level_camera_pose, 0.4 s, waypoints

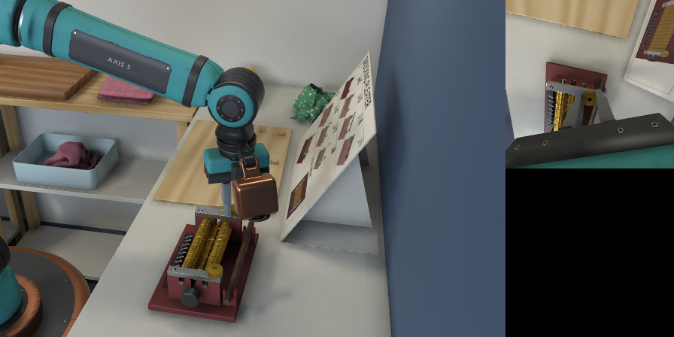R -17 595 838, 1 100 0, 97 -1 26, 23. Camera 688, 1 52 85, 100 -2 0
R496649460501600500597499526023

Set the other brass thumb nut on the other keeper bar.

R496649459500600500578500437000
